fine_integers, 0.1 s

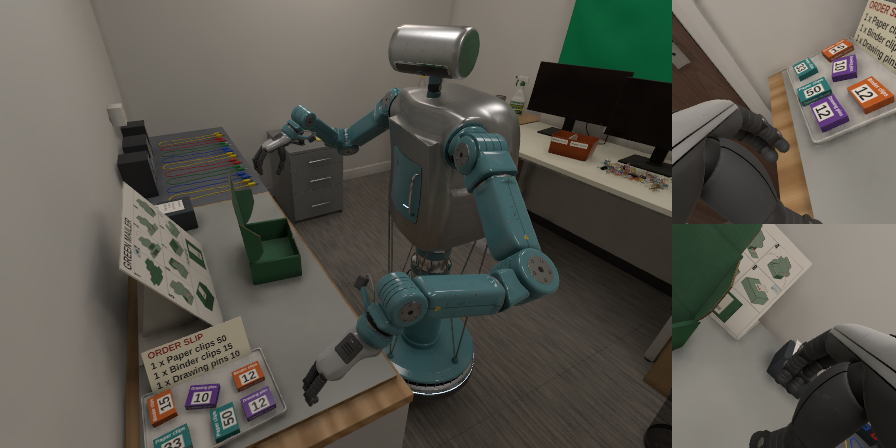R 535 -260 985, 25 7 -97, 94 24 26, 50, tips 14 14 124, 21 79 126, 4 79 125. L 511 520 892, 10 -22 -97, -91 -42 0, 71, tips 15 -4 125, 21 -90 125, 4 -90 125. Base. Camera 594 918 1493, -21 -82 -54, -97 25 -1
53459,-26036,98479,18171,23531,3171,5021,1438,1380,12406,2122,7901,12572,437,7901,12539,51055,52044,89222,25254,-16051,3118,7140,1501,-352,12460,2133,-8966,12490,400,-9017,12524,0,0,0

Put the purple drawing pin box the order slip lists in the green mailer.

53482,-25961,98481,18171,23524,3144,5050,1456,1389,12409,2181,7953,12527,441,7908,12534,51066,52107,89168,25242,-16046,3137,7161,1508,-354,12464,2137,-8972,12487,401,-8964,12499,-842,5268,-1017
